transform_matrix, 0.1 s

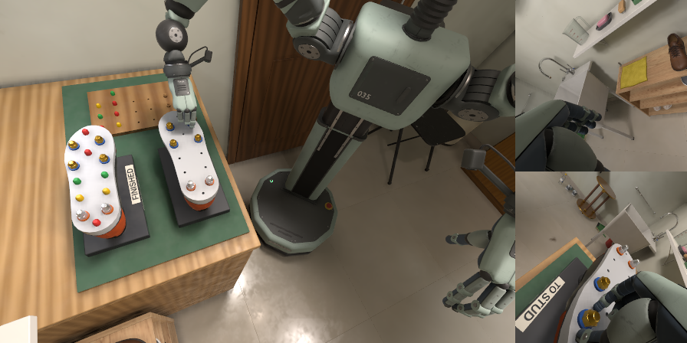R 341 -438 190, 1 0 -100, 76 65 0, 15, tips 13 20 105, 13 58 106, 5 37 62, -8 34 55. L 545 134 380, 0 0 -100, -100 0 0, 81, tips 13 10 103, 18 -89 104, 3 -89 105, -11 -90 102. Base. Camera 750 -158 737, -53 -8 -84, -38 91 15
right matrix: -0.646 0.763 0.008 0.341 0.763 0.646 -0.003 -0.438 -0.008 0.004 -1.000 0.190; gripper: 0.015; thumb: 0.013 0.020 0.105; index: 0.013 0.058 0.106; middle: 0.005 0.037 0.062; ring: -0.008 0.034 0.055
left matrix: 0.000 -1.000 -0.002 0.545 -1.000 0.000 0.001 0.134 -0.001 0.002 -1.000 0.380; gripper: 0.081; thumb: 0.013 0.010 0.103; index: 0.018 -0.089 0.104; middle: 0.003 -0.089 0.105; ring: -0.011 -0.090 0.102
base: 0.000 0.000 0.000

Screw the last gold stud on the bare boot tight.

right matrix: -0.915 0.403 0.000 0.341 0.403 0.915 -0.002 -0.437 -0.001 -0.002 -1.000 0.190; gripper: 0.014; index: 0.013 0.059 0.106
left matrix: 0.000 -1.000 -0.001 0.545 -1.000 0.000 0.000 0.135 0.000 0.001 -1.000 0.380
